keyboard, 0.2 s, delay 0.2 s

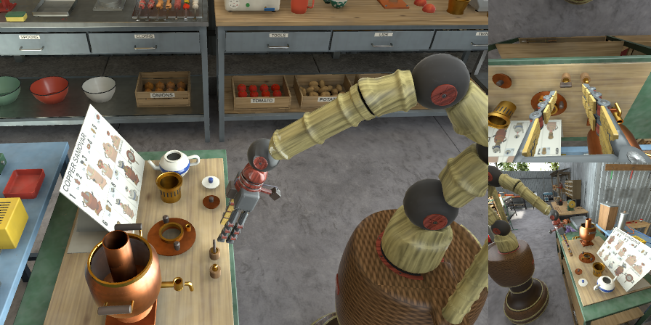R -25 920 789, -33 94 -4, 10 0 -99, 54. Camera 1072, 2 65 76, 100 -3 0

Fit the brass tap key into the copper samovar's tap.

> a13 f24 w5 e1
